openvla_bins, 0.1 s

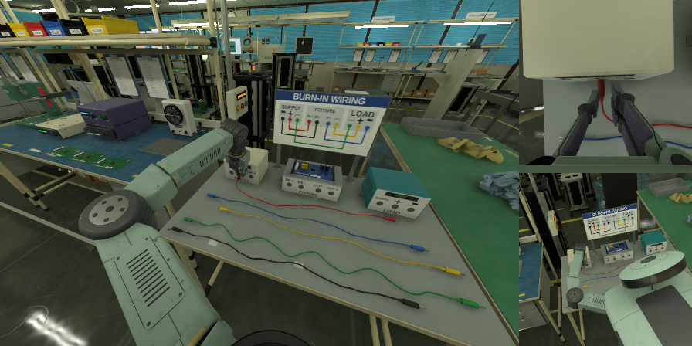R -84 3 758, -1 55 84, 93 32 -19, 19. Base. Camera 518, 0 -81 -58

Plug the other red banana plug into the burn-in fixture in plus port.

146 130 122 127 139 136 40 128 128 128
